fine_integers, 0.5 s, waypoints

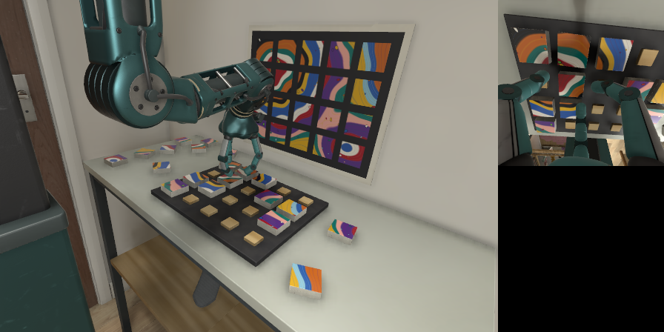R 354 72 905, -1 0 -100, -42 -91 0, 62, tips 0 -63 152, 24 14 152, -24 14 152. Base. Camera -110 -359 1194, 70 59 -41, 66 -75 6
35399,7163,90495,-30665,6806,89,6246,0,-6317,15233,2388,1379,15231,-2411,1392,15244,0,0,0

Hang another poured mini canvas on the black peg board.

35618,7395,90986,-29573,10570,100,6235,0,-6406,15302,2440,1378,15249,-2374,1439,15184,-4,0,-1
